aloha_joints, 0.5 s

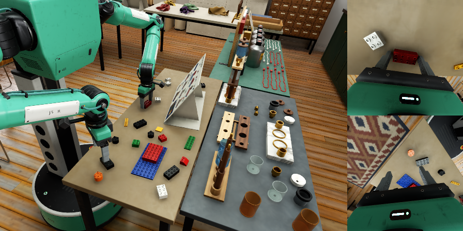R joints 92 58 -113 130 76 -74 16, 417 -249 896, 0 -1 -100, -85 53 0, 77. L joints 41 69 -91 130 -136 68 66, 302 300 738, 0 -1 -100, -8 -100 1, 76. Torso joints 660. Base. Camera 824 -685 1475, -27 76 -59, 92 38 8
[0.715, 1.206, -1.586, 2.277, -2.375, 1.185, 1.153, 0.69, 1.598, 1.014, -1.975, 2.268, 1.327, -1.283, 0.279, 0.70, 0.660, 0.000, 0.000, 0.000]

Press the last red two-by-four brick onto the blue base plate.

[0.717, 1.206, -1.585, 2.276, -2.368, 1.186, 1.150, 0.48, 1.598, 1.014, -1.975, 2.268, 1.327, -1.283, 0.279, 0.70, 0.660, 0.000, 0.000, 0.000]
